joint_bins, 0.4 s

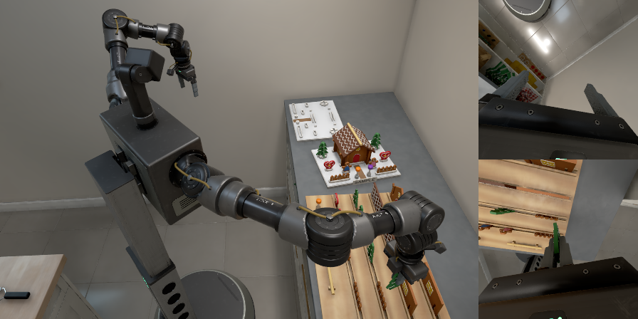R joints 127 78 -136 67 -84 10 -86, 374 -728 225, 0 0 -100, -31 -95 0, 7. L joints -31 130 25 114 -64 25 139, 441 455 332, 0 0 -100, 0 100 0, 110. Torso joints 904. Base. Camera -224 -895 1189, 41 62 -67, 78 -62 -10

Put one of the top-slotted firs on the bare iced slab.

128 128 129 130 127 127 130 10 127 127 127 126 128 128 126 255 128 128 128 135
